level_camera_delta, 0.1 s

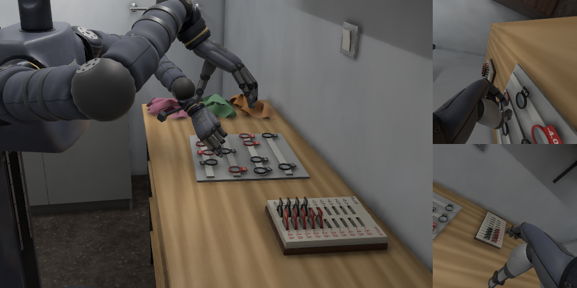R 24 313 980, 0 100 0, 100 0 -5, 96, tips 15 -12 123, 21 106 124, 4 106 125, -13 107 122, -28 104 102. L 23 577 1289, 59 81 4, -10 3 99, 1, tips 15 -35 123, 16 -58 124, 6 -44 72, -10 -40 64, -21 -40 58. Base. Camera 627, 1 39 92, 100 -3 0

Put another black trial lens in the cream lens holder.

R500500500 L500500500500500500505t500503501i499496501m500500503r500500502l500500502 B500500500
